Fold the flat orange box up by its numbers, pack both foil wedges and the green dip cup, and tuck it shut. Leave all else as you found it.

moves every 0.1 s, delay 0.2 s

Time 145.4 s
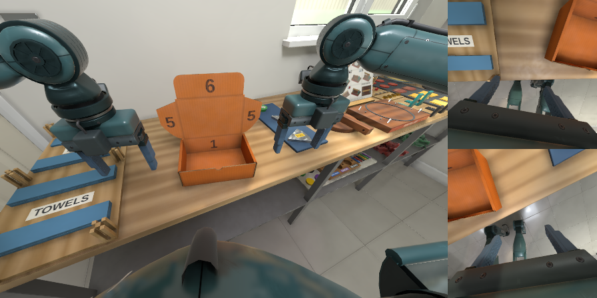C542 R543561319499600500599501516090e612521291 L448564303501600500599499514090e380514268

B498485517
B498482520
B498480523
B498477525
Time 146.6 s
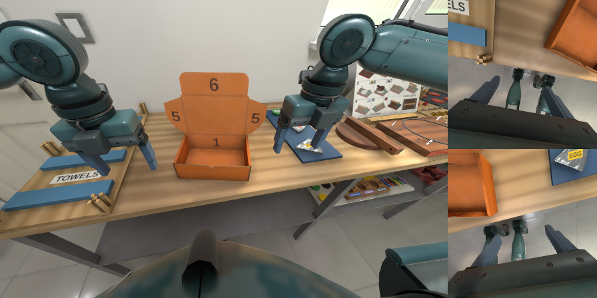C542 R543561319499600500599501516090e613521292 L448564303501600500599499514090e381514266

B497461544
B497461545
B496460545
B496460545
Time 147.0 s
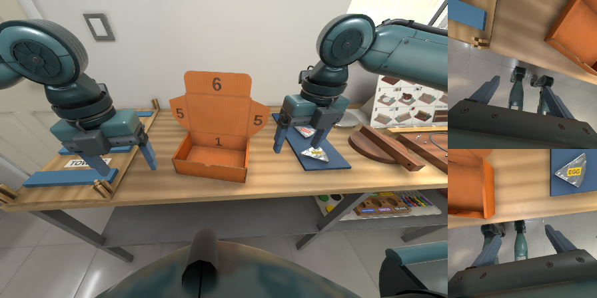C542 R543561319499600500599501516090e613521293 L448564303501600500599499514090e381514266

B496459546
B497459546
B497460545
B497461544
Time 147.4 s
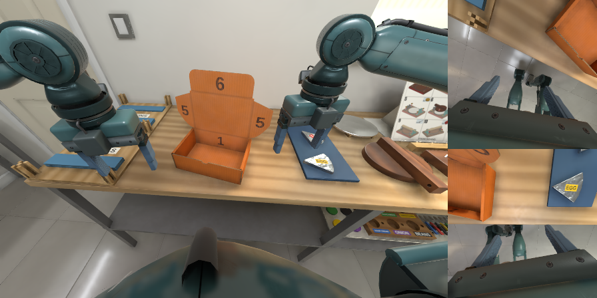C542 R543561319499600500599501516090e613521293 L448564303501600500599499514090e382514266

B497461544
B497462543
B496464541
B496465539
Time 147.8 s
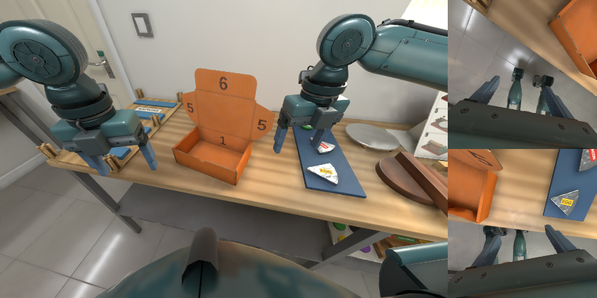C542 R543561319499600500599501516090e613521292 L448564303501600500599499514090e381514266

B497467538
B498468536
B497471533
B497473531
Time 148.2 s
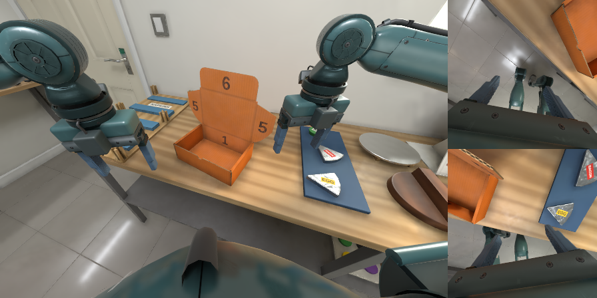C542 R543561319499600500599501516090e612521292 L447564303501600500599499514090e381514267

B497475528
B498477525
B498480522
B498484519
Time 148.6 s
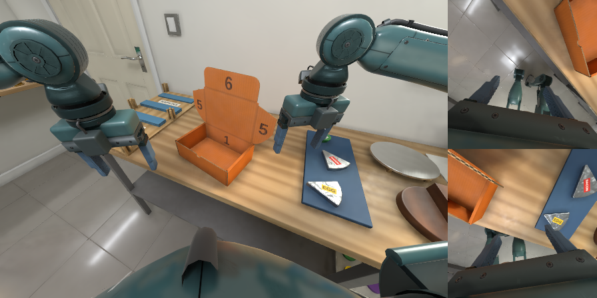C542 R543561319499600500599501516090e612521292 L448564303501600500599499514090e381514267

B498486516
B499489513
B499492510
B500495506
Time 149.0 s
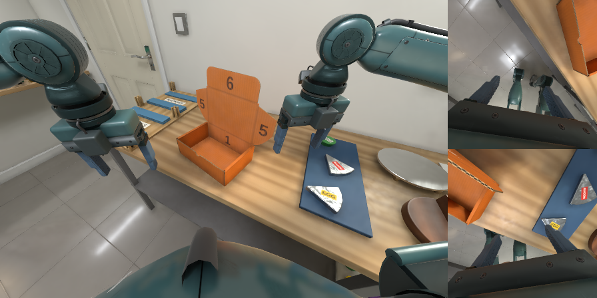C542 R543561319499600500599501516090e612521291 L448564303501600500599499514090e380514268

hold
hold
hold
hold
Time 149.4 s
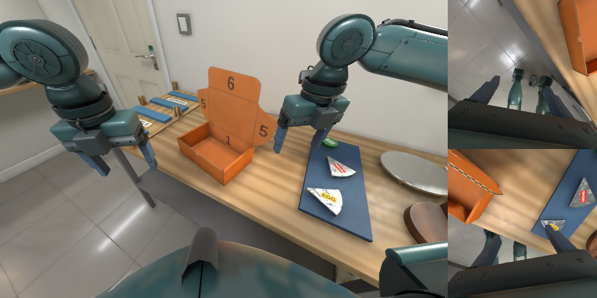C542 R543561319499600500599501516090e612521291 L447564303501600500599499514090e380514268

hold
R523512507500491500500
R546525514500482500500
R558531516499479500500
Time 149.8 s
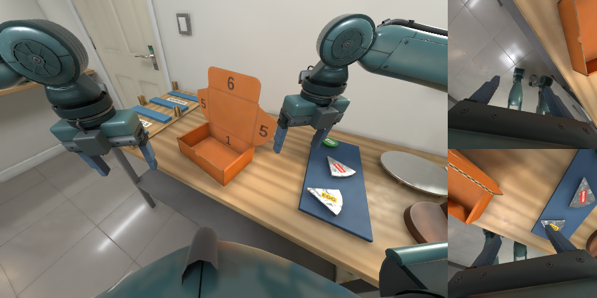C542 R544562320499600500599501517090e614523289 L448564303501600500599499514090e380514268

R557530516499479499500
R556529517500481499500
R557528517500484499500
R558528517500490499500
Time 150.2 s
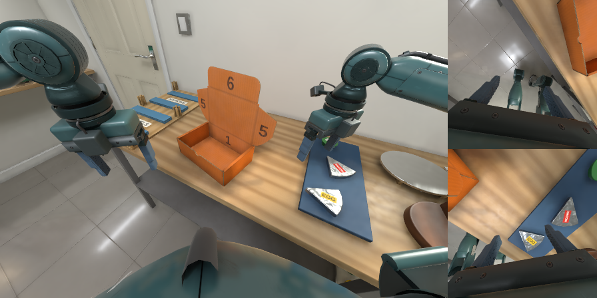C542 R568574327499600500589501545090e624533276 L448564303501600500599499514090e380514268

R554526516500494499500
R534516510
R512505503
hold
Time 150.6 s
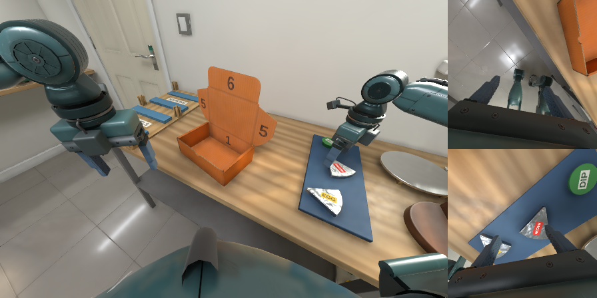C542 R591586334500600499582500557090e628537269 L447564303501600500599499514090e380514268

hold
hold
hold
R499500501
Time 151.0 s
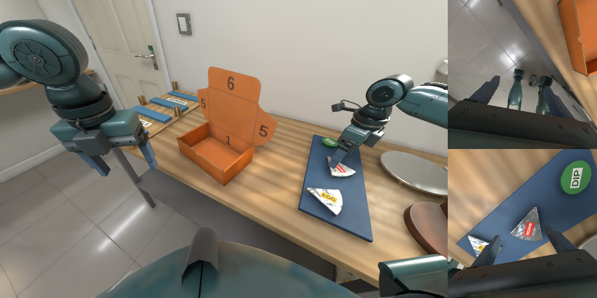C542 R592586334500600500582500557090e628537268 L448564303501600500599499514090e380514268

R498500501
R499500500
hold
hold
hold
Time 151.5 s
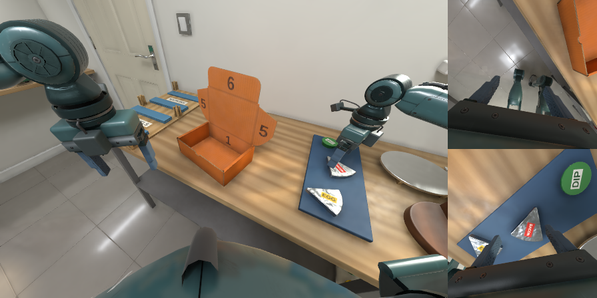C542 R591586334500600500582500557090e628537269 L448564303501600500599499514090e380514268

R506514496
R511527492500499500500
R509531493
R503526497
R499515500
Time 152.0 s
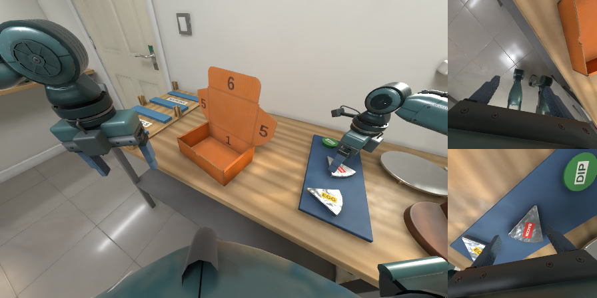C542 R594593332501600500582500558090e629539265 L448564303501600500599499514090e380514268

hold
R500500500
R500500500500500501497
hold
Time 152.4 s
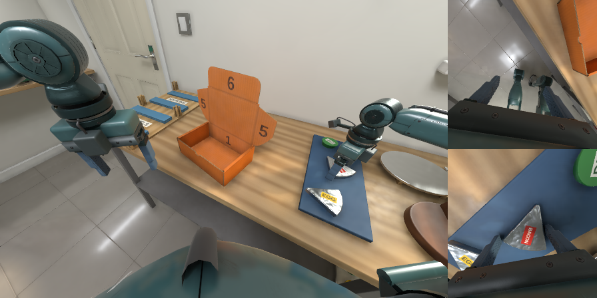C542 R594599332501600500582500558090e629539265 L448564303501600500599499514090e380514268

R500500500500500500497
hold
R500500500500500500497
hold
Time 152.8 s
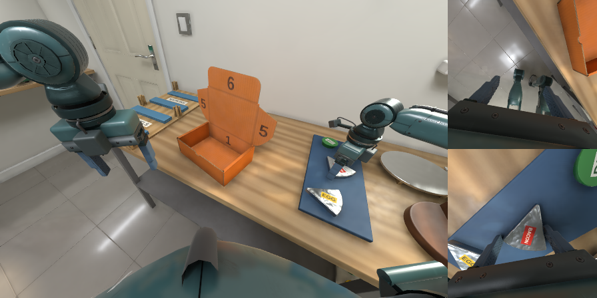C542 R594599332500600500582500558085e629539265 L448564303501600500599499514090e380514268

R500500500500500500497
hold
R500500500500500500497
hold
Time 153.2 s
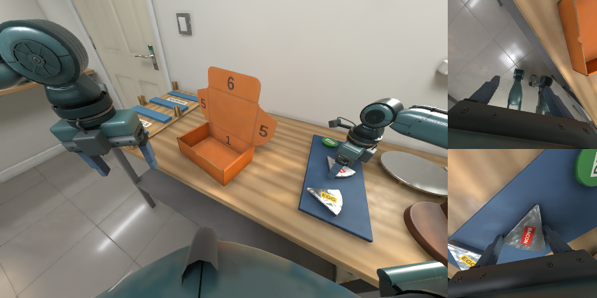C542 R594599332500600500582500558080e629539265 L448564303501600500599499514090e380514268

R500500500500500500497
hold
R500500500500500500497
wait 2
R500485500
R497469501500500500497e499492501
R484453503500499500500e495488510
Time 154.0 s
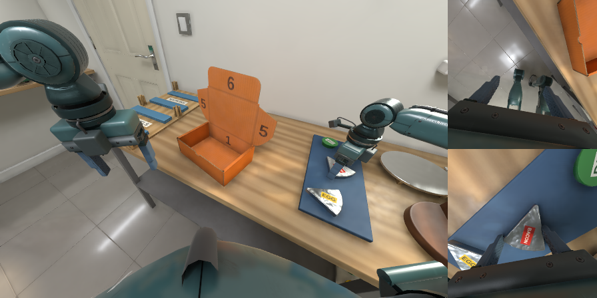C542 R594598332500600500582500558078e629539265 L448564303501600500599499514090e380514268

R468448505500497500500e491484521
R455460501500495499500e488488527
R446478495500494499500e487489527
R438491485500493500500e485489527
